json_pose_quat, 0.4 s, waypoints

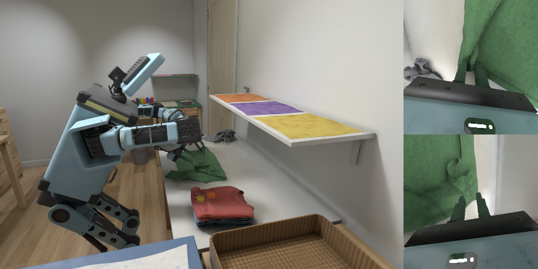R 459 -84 96, 82 -4 -57, 58 5 82, 25. L 585 199 28, 53 1 -85, -85 -1 -53, 18. Base. Camera 238 -1144 598, 24 92 -33, 97 -25 -1
{"right": {"position": [0.459, -0.084, 0.096], "rotation": [0.346, 0.618, 0.637, 0.305], "gripper": 0.025}, "left": {"position": [0.585, 0.199, 0.028], "rotation": [0.196, -0.685, 0.674, -0.195], "gripper": 0.018}, "base": [0.000, 0.000, 0.000]}

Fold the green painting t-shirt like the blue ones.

{"right": {"position": [0.467, -0.076, 0.098], "rotation": [0.312, 0.591, 0.696, 0.261], "gripper": 0.021}, "left": {"position": [0.580, 0.198, 0.031]}}
